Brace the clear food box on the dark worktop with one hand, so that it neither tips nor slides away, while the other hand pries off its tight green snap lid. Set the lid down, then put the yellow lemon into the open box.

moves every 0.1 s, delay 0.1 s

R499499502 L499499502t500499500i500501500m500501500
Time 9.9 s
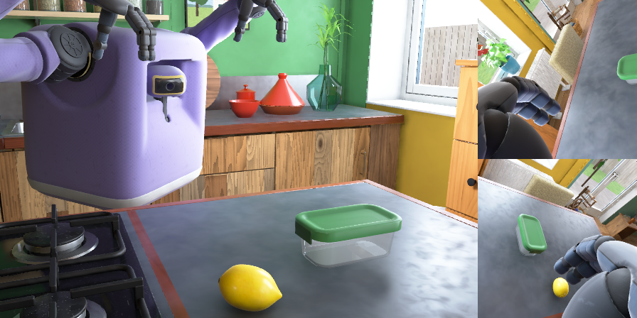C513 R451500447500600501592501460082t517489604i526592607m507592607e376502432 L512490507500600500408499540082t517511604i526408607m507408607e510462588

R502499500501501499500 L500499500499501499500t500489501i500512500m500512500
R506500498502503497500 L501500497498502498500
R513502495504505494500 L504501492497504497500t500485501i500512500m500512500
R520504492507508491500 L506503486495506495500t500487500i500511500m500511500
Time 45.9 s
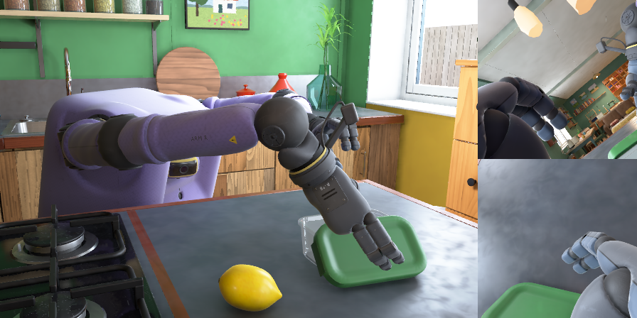C513 R549559405554556563526559424082t517475596i526606598m507606598e453534434 L551548463527559424478581554044t517490606i526430607m507430607e535536584

R503510507501500499500t500504502i500497501m500499501
R504512508501501498500t500512505i500491503m500496502
R505513509t500497498i500501500m500501500
R503512508501500499500t500503501i500496502m500499501
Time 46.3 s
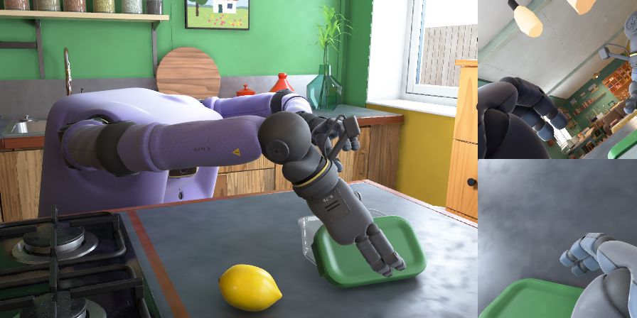C513 R551564407556554563527560424082t517483600i526601600m507601600e452537433 L551548463527559424478581554044t517490606i526430607m507430607e535536584

R502510507501500499500t500494497i500503499m500503499
R500508506
R498505504
R498503503i500501500m500501500
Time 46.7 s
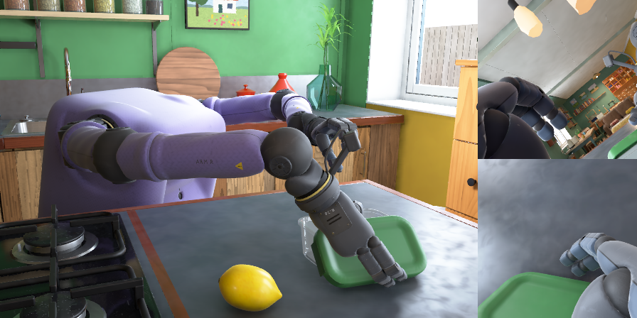C513 R552569409556553563528560425082t517479598i526603600m507603600e451540432 L551548463527559424478581554044t517490606i526430607m507430607e535536584

hold
hold
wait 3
R498499503
hold
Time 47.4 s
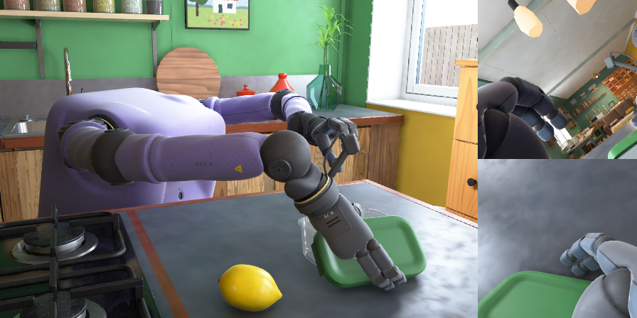C513 R552570409556553563528560425082t517478597i526603600m507603600e451540432 L551548463527559424478581554044t517490606i526430607m507430607e535536584

Rm500501500
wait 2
R498500501499500500500t500507505i500488507m500488507
R498501500t500511507
R498501500499500500500i500488506m500488506
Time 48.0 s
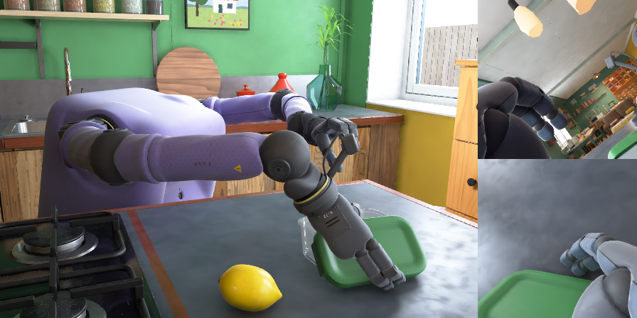C513 R552570409556554563528559424082t517479598i526602601m507602601e450540431 L551548463527559424478581554044t517490606i526430607m507430607e535536584

R498500501499500500500t500504502i500495502m500499500
Rt499501500i500498500m500499500
Rt499513504i500494501m500497500
Rt499519505i500489502m500494501
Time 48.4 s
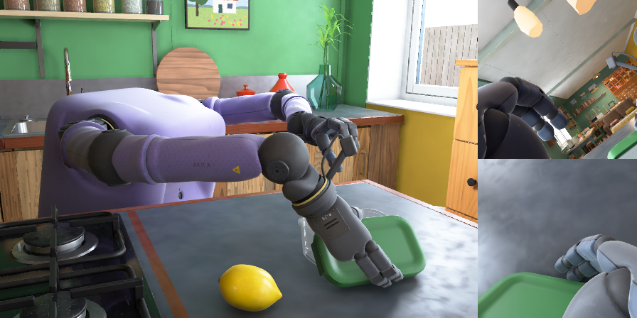C513 R552571409556555562528558424082t518483602i526594605m507594605e450540431 L551548463527559424478581554044t517490606i526430607m507430607e535536584

Rt499521505i500488502
R499500501t499519505m500494501
Rm500493501
Rt498516504
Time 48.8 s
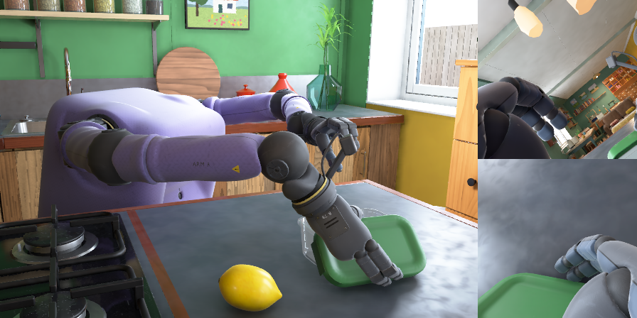C513 R552570409556554562528558424082t518486603i526593605m507593605e450540431 L551547463527559424478581554044t517490606i526430607m507430607e535536584

R499500501499500501500i500489502
R500499499
R500498496498500500500t498516504i500490502m500495501
R501499494496500499500t499516504
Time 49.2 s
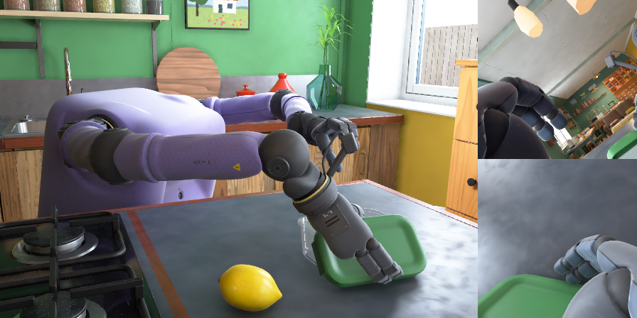C513 R552569408556555562528557423082t518488604i526589606m507589606e450540432 L551547463527559424478581554044t517490606i526430607m507430607e535536584

R501500491493500498500t499511503i500496501m500501500
R502501489490500497500t499507502i500499501m500502500
R501501488487500496500t498504501i500500501m500502500
R501502489485500496500t498502501i500501500m500502500e497499498
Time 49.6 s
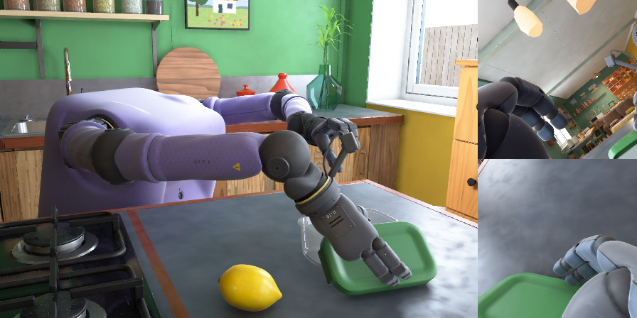C513 R553569403558560555530547417082t519491605i526590607m507590607e451540432 L551548463527559424478581554044t517490606i526430607m507430607e535536584

R502503489483500495500t498501500m500502499e497500497
R502504489482500494500t499501500i500501499m500502499e495501497
R501504491481500494500t499503501
R501504492481500494500t500507502i500496501m500499500
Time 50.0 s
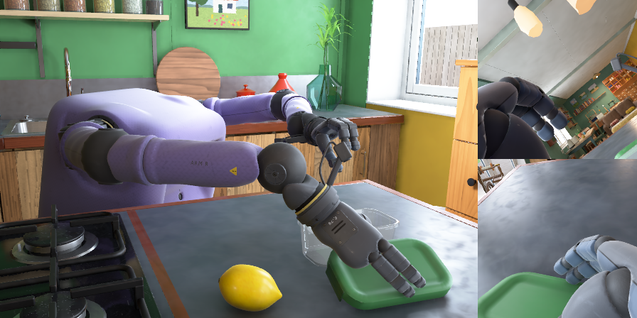C513 R555571398563567540533523409082t517489604i526591606m507591606e448540430 L551548463527559424478581554044t517490606i526430607m507430607e535536584

R502504494482500494500t500508502
R502504496484500495500t500504501i500497501m500499500
R501505497487500496500t499506502i500493501m500495501
R500505498490500496500t499504501i500494501m500496501
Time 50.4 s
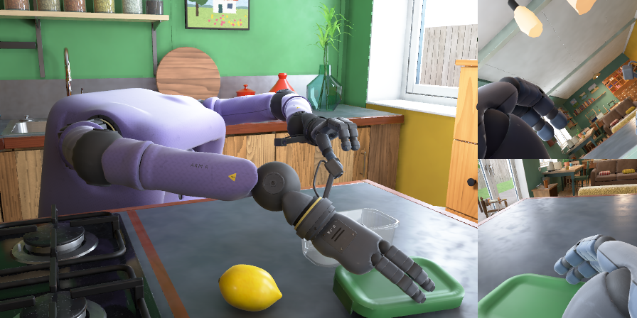C513 R556574394568570522534496406082t518492605i526591606m507591606e444540429 L551548463527559424478581554044t517490606i526430607m507430607e535536584

R499505500494500498500t499504501i500495501
R499504501497500499500
Ri500496501m500498501
Rt498505502i500497501
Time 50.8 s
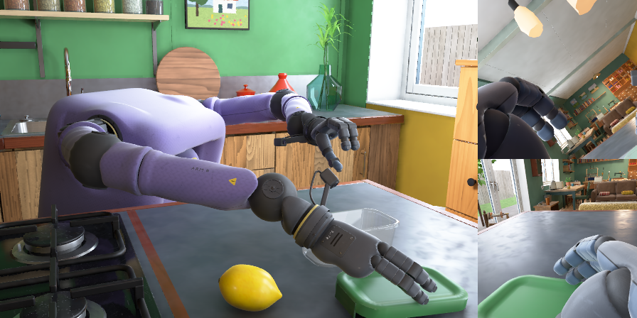C513 R556575393571569516534487407082t518490604i526590606m507590606e444541428 L551547463527559424478581554044t517490606i526430607m507430607e535536584

Rt498504501m500498500
Rt498506501i500496500
Rt498506502i500496501
Rt500503501i500499500m500499500
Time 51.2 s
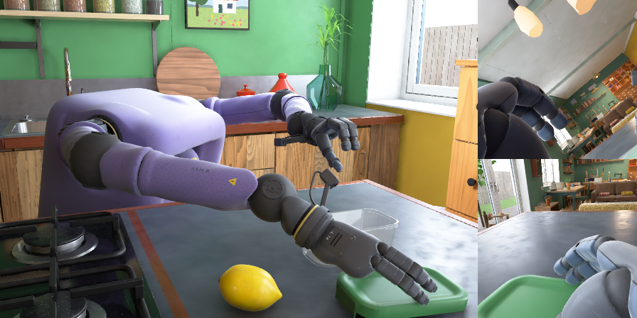C513 R556575393571569516534487407082t518490604i526591606m507591606e444541428 L551548463527559424478581554044t517490606i526430607m507430607e535536584

R499500501t500499500i500501500m500501500
R499498501t500497499i500503499m500503499
R499494502500500501500t499495498i500506498m500506498
R499488502500500502500i500504499m500505498
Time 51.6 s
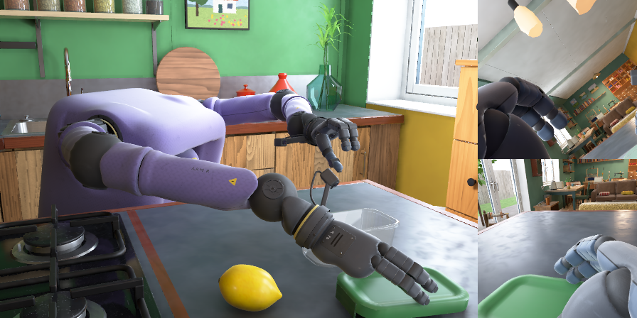C513 R556575393570569516534487407082t519489604i526592606m507592606e444541428 L551548463527559424477581554044t517490606i526430607m507430607e535536584

R500481503499499503500t499496498m500503499
R500471503498498505500
R499464502497498507500
R495460502497497508500t499500500e509479508
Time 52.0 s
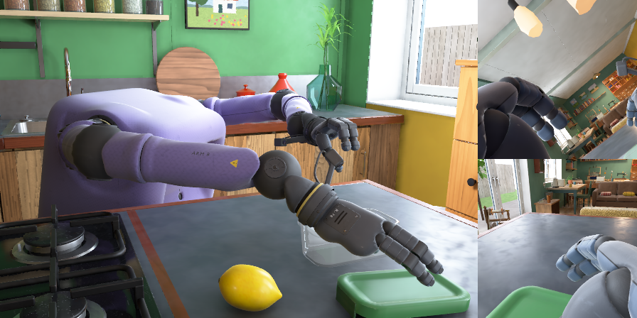C513 R556566393566574516537487408082t518484602i526596605m507596605e444538429 L551548463527559424478581554044t517490606i526430607m507430607e535536584

R489462503496496510500t499501500m500499500e505479507
R477470502495496512500
R465481501495496513500
R455488500495495514500
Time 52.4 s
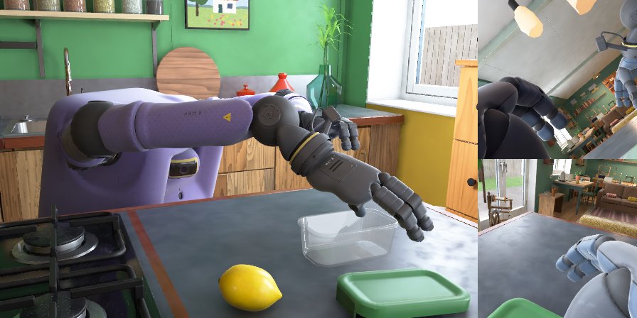C513 R549553393552584514544488411082t517485602i526596605m507596605e444529431 L551547463527559424478581554044t517490606i526430607m507430607e535535584

R451492500494495515500
R449493501494495516500
R449494501494495516500e471496495
R450496501494494516500e471496497
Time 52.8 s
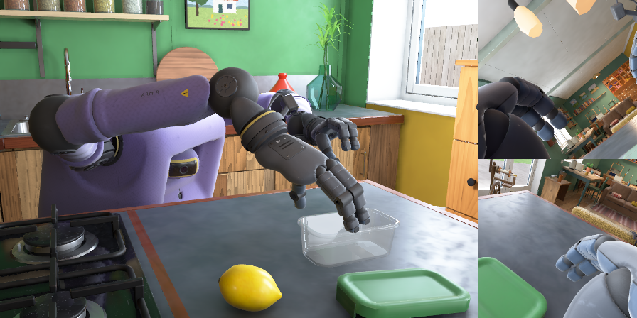C513 R528550392531595510552491415082t517485602i526596605m507596605e430526427 L551548463527559424478581554044t517490606i526430607m507430607e535536584

R451499501495494516500
R455503501495495515500
R461507500495496514500
R472507501496496511500
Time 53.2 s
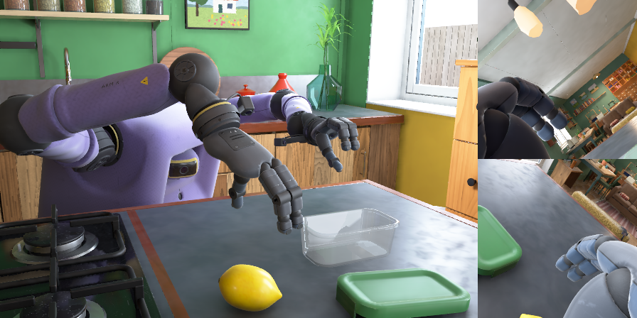C513 R507551392509600503560497420082t517485602i526596605m507596605e417526425 L551547463527559424478581554044t517490606i526430607m507430607e535536584

R482505501497497508500
R491503501
hold
hold
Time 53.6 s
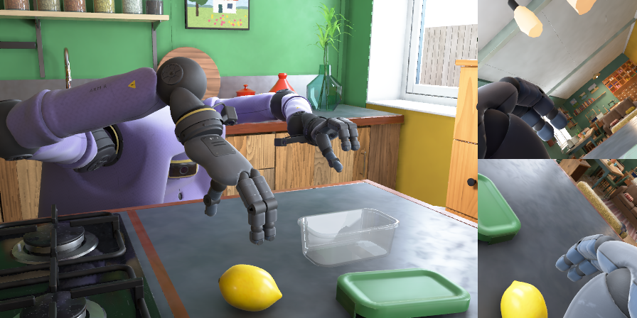C513 R500554391499600500563500422082t517485602i526596605m507596605e412528425 L551548463527559424478581554044t517490606i526430607m507430607e535536584

R500498502
hold
hold
hold
R500498501
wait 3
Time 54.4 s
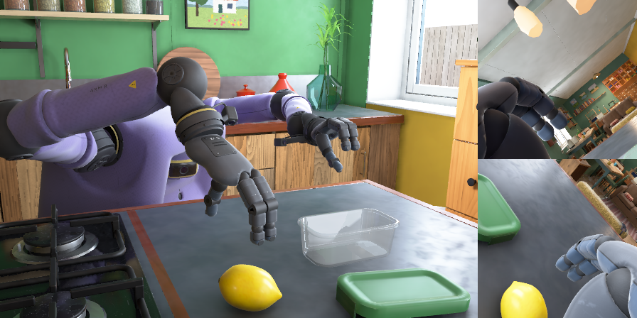C513 R500553391499600500563500422082t517485602i526596605m507596605e412528425 L551548463527559424478581554044t517490606i526430607m507430607e535536584

R501504500497500497500t500504502i500495502m500495502
R503511498494499494500
R505519496491498492500
R506523495489498491500t500503502
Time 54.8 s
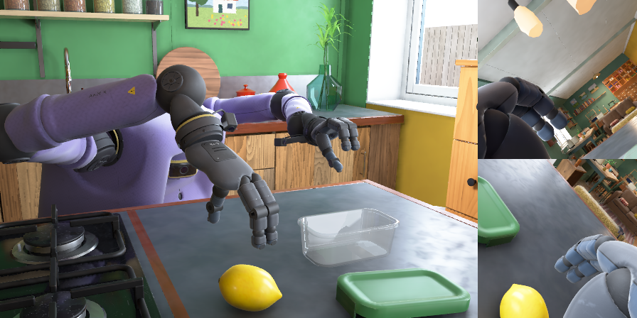C513 R501556391503600496563494423082t517487603i526592606m507592606e411530424 L551548463527559424478581554044t517490606i526430607m507430607e535536584

R506523496492498493500t500501500i500497500m500498500
R504520498496499496500t500512503i500489502m500494501e499506499
R503519498t500504501i500497500m500498500e502501500
R502518498t500500501i500501500m500501500
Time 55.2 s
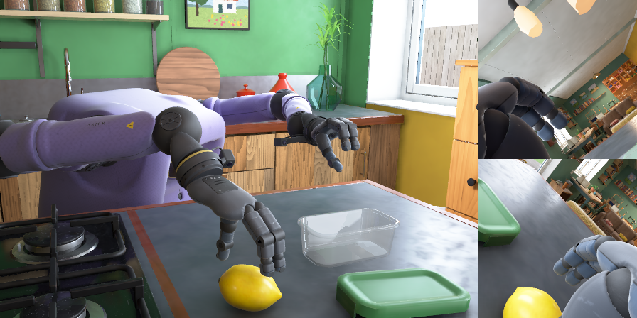C513 R504566388513598485564480426082t516490604i526589607m507589607e407536423 L551548463527559424478581554044t517490606i526430607m507430607e535536584

R502514498
R501509499
R500504501
hold
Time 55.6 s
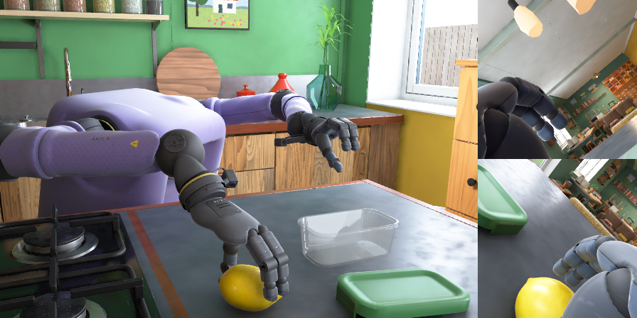C513 R505573387513598485564480426082t517491605i526589607m507589607e408537423 L551548463527559424478581554044t517490606i526430607m507430607e535536584

hold
hold
Rt500509501i500489500m500489500
hold
Rt500514501i500489500m500489500
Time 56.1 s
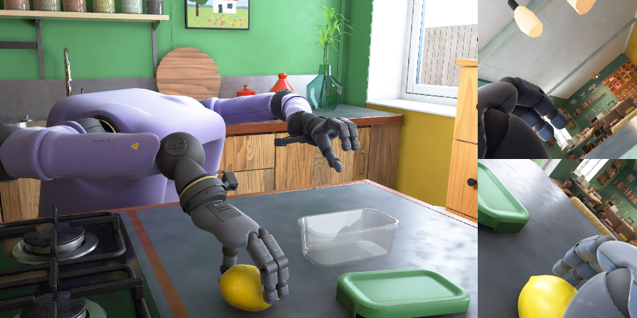C513 R505574387513598485564480426075t517494605i526585607m507585607e408537423 L551548463527559424478581554044t517490606i526430607m507430607e535536584

Rt500511500i500489500m500489500
Rt500511500i500489500m500489500
Rt500501500i500499500m500500499
Rt500506500i500498499m500501499
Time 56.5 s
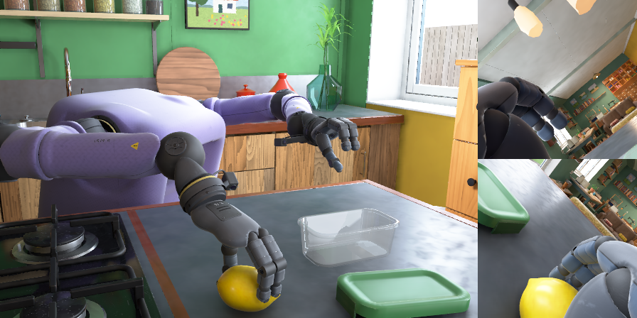C513 R505574387513598485564480426054t517504606i526574607m507574607e408537423 L551548463527559424478581554044t517490606i526430607m507430607e535536584

Rt501512500i500495499m500500499
Rt501514500i500492499m500497500
Rt501515499i500488498m500493499
Ri500487499
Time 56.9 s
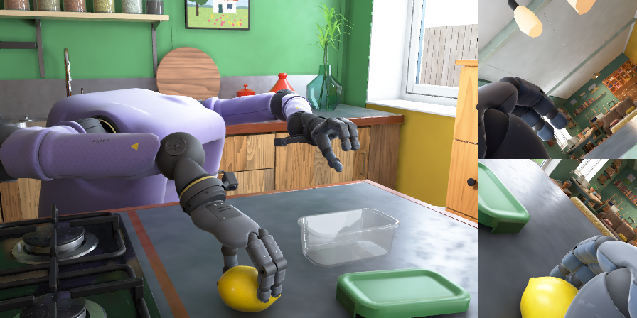C513 R505574387513598485564480426053t517507606i526575606m507575606e408537423 L551548463527559424478581554044t517490606i526430607m507430607e535536584

Rt500514499m500492500
Ri500488499
R499495501t500515499m500494500
R499491501
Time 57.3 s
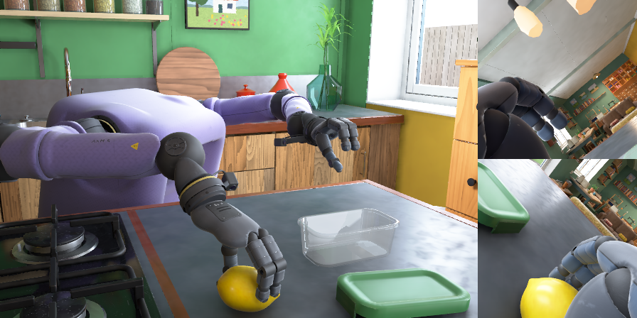C513 R505574387513598485564480426051t517507606i526573607m507573607e408537423 L551548463527559424478581554044t517490606i526430607m507430607e535536584

R500483502
R501474503499499500500
R503466505499498500500
R505462508500496500500
